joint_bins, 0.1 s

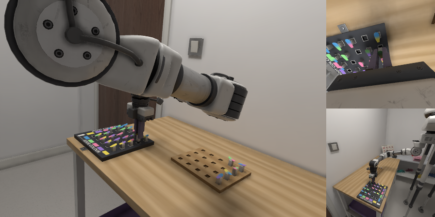R joints 7 73 -92 100 -107 91 88, 604 351 52, 1 0 -100, 7 -100 1, 12. Torso joints 688. Base. Camera 163 -272 382, 64 72 -27, 76 -64 9

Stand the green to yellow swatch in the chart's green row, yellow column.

128 127 127 128 127 127 128 20 128 128 128 128
